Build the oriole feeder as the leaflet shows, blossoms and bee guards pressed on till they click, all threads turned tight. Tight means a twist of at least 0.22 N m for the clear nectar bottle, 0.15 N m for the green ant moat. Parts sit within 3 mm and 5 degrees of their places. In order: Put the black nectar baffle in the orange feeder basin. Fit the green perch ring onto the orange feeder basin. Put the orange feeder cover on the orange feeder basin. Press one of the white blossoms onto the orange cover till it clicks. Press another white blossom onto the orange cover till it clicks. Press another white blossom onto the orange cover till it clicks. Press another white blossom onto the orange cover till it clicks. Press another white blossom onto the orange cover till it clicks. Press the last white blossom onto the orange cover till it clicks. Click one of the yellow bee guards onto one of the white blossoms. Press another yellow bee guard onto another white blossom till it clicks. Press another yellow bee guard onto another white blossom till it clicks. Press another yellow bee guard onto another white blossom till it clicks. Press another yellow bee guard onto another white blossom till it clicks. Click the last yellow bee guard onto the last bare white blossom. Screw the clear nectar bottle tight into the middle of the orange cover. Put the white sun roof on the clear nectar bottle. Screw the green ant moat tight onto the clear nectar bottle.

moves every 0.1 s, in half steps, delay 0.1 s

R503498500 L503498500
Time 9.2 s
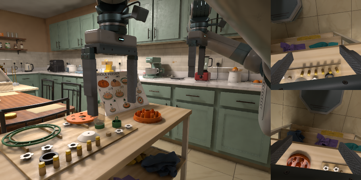C509 R564518424500600500440500420128e595464502 L485531348500600500440500420128e502478266

hold
L499498504501500501500
L495498509503502503500
L488500516506502505500
L478502523509504508500
L471502531512504511500
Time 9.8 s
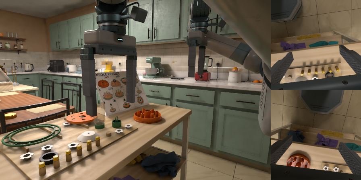C509 R564518424500600500440500420128e595464501 L484531349499600501440500420128e502478266

L463502537515506514500
L454500544518508516500
L445498550519510521500
L438496558522510523500e495502506
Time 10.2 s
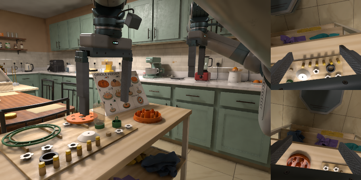C509 R564518424500600500440500420128e595464501 L478532354493599509437502422128e501479267

L430494563524512527500e493504507
L423490568525514529500e493504507
L418484571527518533500e492508509
L412478574527520539500e492508509
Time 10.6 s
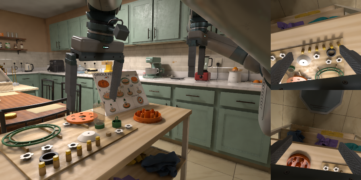C509 R564518424500600500440500420128e595464501 L467532364481596521432503427128e500479268

L408470578528522543500
L405460581527524547500
L405452581527528550500
L407444583526530554500
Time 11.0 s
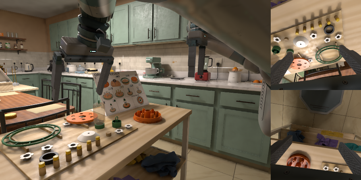C509 R564518424500600500440500420128e595464501 L452528376465586538424498435128e499481269

L413436583528532558500
L420428581526534563500e489514512
L429422579524536566500
L442416577520538570500
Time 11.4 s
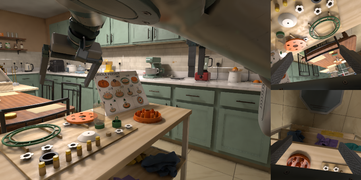C509 R564518424500600500440500420128e595464501 L437519390451566557417482448128e497483271

L455412575520540573500
L472412572517544576500
L488414568516546577500
L507418563513546580500
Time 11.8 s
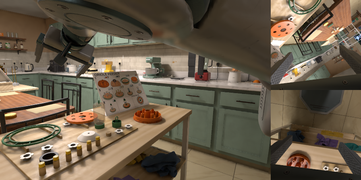C509 R564518424500600500440500420128e595464501 L428506402445539574419455463128e495486272

L526426557512548582500
L544438552509550582500
L564454546506552582500
L581470539503552582500
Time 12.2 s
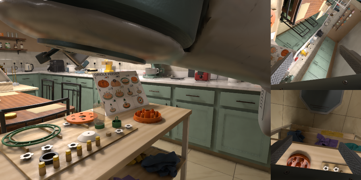C509 R564518424500600500440500420128e595464501 L430495412456511589438424479128e494489273

L595488530502554583500e489528509
L606508522500556582500e489532509
L614530510499560581500e490530507
L623552500496562581500e490524510
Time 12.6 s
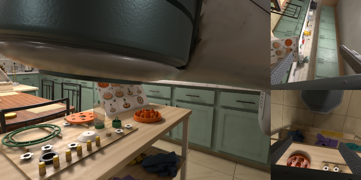C509 R564518424500600500440500420128e595463501 L443491417483495598474404491128e492493274

L626568488492564582500e489520515
L625586477491564587500
L619600466489566594500
L607614455490570602500
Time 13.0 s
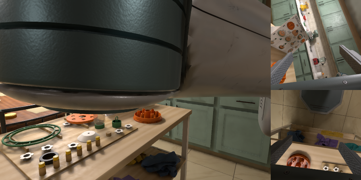C509 R564518424500600500440500420128e595464501 L462501416518499598518402495128e491497275

L587618447491572609500
L560616444493574613500
L532606445494572615500
L505594445496570611500e479470549
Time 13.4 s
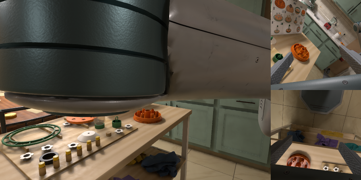C509 R564518424500600500440500420128e595464501 L477520408548523585566427483128e489498279

L484580447495568605500
L467566447495568596500
L454552449495566591500e485460549
L443540450493564584500
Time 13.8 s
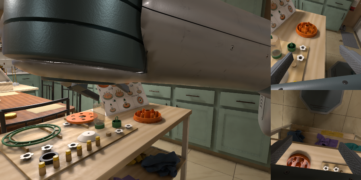C509 R564518424500600500440500420128e595463501 L476534400553555564584474453128e487493285

L437528450490562578500
L433518449489560571500
L430508449485558566500
L429500450484556559500e494464538
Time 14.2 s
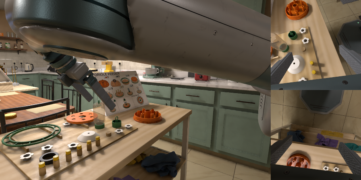C509 R564518424500600500440500420128e595463501 L466540392542579545567507426128e486488291

L430492452481552553500e496458540
L432486453481548547500
L436482454480544542500
L440478456480540536500
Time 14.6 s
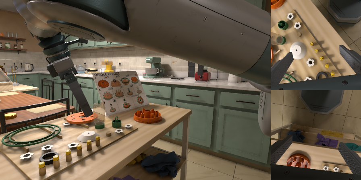C509 R564518424500600500440500420128e595463501 L454540384526593527538516409128e485482295

L446476458479536532500
L452474461480532528500
L458474466481528523500
L464472472484524520500
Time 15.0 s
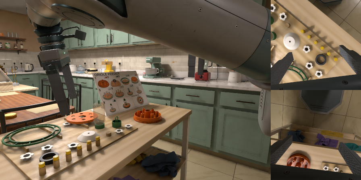C509 R564518424500600500440500420128e595463501 L445537377513598512515511402128e485478299

L469474474487522517500
L477478478488518513500
L481482482490514510500
L488486489493508507500
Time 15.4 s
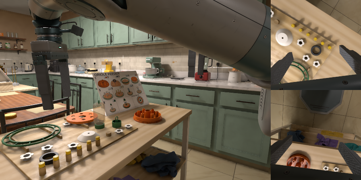C509 R564518424500600500440500420128e595463501 L439533373504600504502504400128e486475301

L493490493495504506500
hold
hold
hold
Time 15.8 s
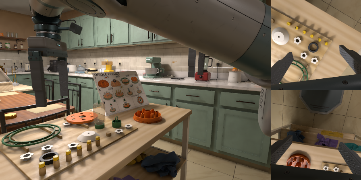C509 R564518424500600500440500420128e595463501 L437532371500600500498500400128e486474302

hold
hold
L506496500
L507494501
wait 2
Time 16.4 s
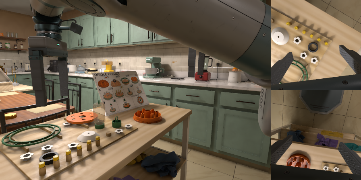C509 R564518424500600500440500420128e595463501 L437531371500600500498500400128e486474302

hold
L501506501500500500497
L497520503500500500487
L489542506
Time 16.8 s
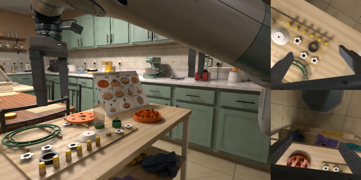C509 R564518424500600500440500420128e595463501 L437532371500600500498500400115e486474302

L482564511500498500485
L474590514500496500500
L470612518500496500485e480546530
L465626520501494501500e479550535
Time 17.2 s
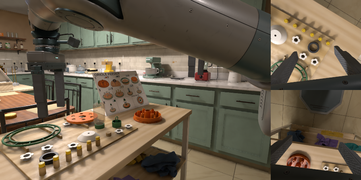C509 R564518424500600500440500420128e595463501 L434543373501600500499500400087e484478303

L464630518501494501492
L468622517
L474606514500496503497
L482582511
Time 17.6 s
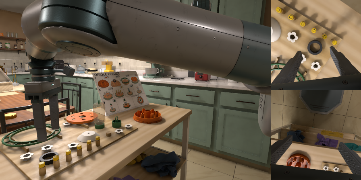C509 R564518424500600500440500420128e595463501 L428564376501600500502500400074e481486309

L489558506
L496532504
hold
hold
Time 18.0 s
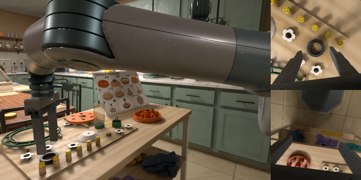C509 R564518424500600500440500420128e595463501 L425573377500600500503500400074e479492311

L503500500500500500500
L503498500
hold
hold
L503506500
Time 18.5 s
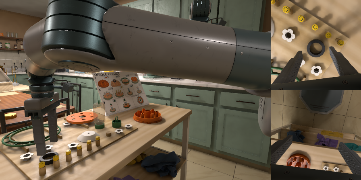C509 R564518424500600500440500420128e595463501 L425574377500600500503500400074e479492312

L503518500
L503538500
L503550500
L504548501
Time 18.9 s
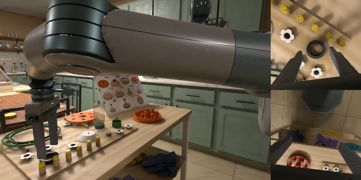C509 R564518424500600500440500420128e595463501 L425578377500600500503500400074e479494312

L504538501
hold
L503508500
hold
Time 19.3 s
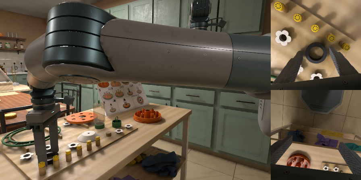C509 R564518424500600500440500420128e595463501 L426584377500600500503500400074e479497312

hold
L503498500500500500479
hold
hold
hold
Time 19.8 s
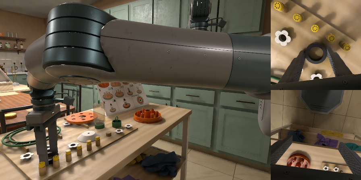C509 R564518424500600500440500420128e595463501 L426584377500600500503500400057e479497312

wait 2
L503490500
L503484500
L503470500e502486504
L506460503e502478507
L512450511
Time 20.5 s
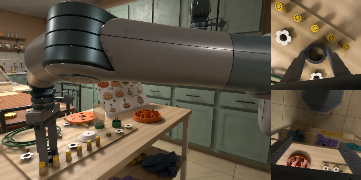C509 R564518424500600500440500420128e595463501 L426582377500600500503500400057e479496312

L521444525
L533448541
L543456556
L551470566
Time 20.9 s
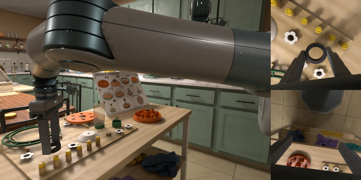C509 R564518424500600500440500420128e595463501 L428575380500600500503500400057e479492313

L551480566
L543488556
L534492540
hold
